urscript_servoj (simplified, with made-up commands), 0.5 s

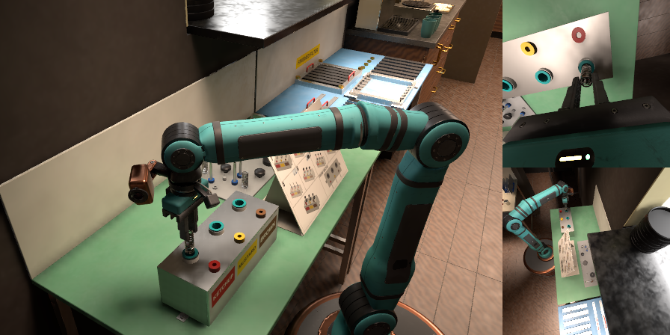R joints -39 -9 103 0 85 38, 454 322 1010, 0 0 -100, -1 100 0, 22. Base. Camera -27 892 1666, 41 -73 -54, -86 -51 3
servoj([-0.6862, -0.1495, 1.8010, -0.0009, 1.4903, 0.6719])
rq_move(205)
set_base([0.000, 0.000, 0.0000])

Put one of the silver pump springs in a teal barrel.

servoj([-0.6859, -0.1500, 1.8238, -0.0008, 1.4672, 0.6716])
rq_move(254)
